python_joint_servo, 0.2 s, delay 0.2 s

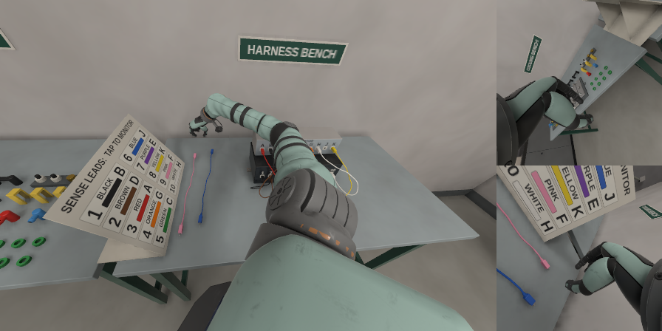R joints 34 72 -19 69 101 -62 -33, 556 -546 139, 21 -30 -93, 82 57 0, 15, tips 13 20 104, 13 59 105, 6 37 62. L joints 68 89 -38 104 121 -82 10, 496 331 352, 18 18 -97, -72 70 -1, 15, tips 13 -20 104, 13 -59 105, 5 -36 62. Torso joints 295. Base. Head -61 42. Camera 71 -74 578, 31 -65 -69, -87 -48 7
right.servo_j([0.590, 1.259, -0.338, 1.212, 1.768, -1.084, -0.570])
right.gripper.move(0.015)
right.move_thumb(0.013, 0.020, 0.104)
right.move_index(0.013, 0.059, 0.105)
right.move_middle(0.006, 0.037, 0.062)
left.servo_j([1.186, 1.554, -0.668, 1.818, 2.108, -1.431, 0.181])
left.gripper.move(0.015)
left.move_thumb(0.013, -0.020, 0.104)
left.move_index(0.013, -0.059, 0.105)
left.move_middle(0.005, -0.036, 0.062)
torso.move(0.295)
base.move(0.000, 0.000, 0.000)
head.move(-1.066, 0.728)

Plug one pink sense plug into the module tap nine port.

right.servo_j([0.681, 1.037, -0.402, 0.972, 1.645, -0.980, -0.696])
right.move_index(0.013, 0.058, 0.105)
right.move_middle(0.006, 0.037, 0.063)
left.servo_j([1.185, 1.560, -0.666, 1.824, 2.111, -1.428, 0.182])
left.move_thumb(0.013, -0.019, 0.105)
left.move_index(0.013, -0.058, 0.105)
left.move_middle(0.005, -0.037, 0.062)
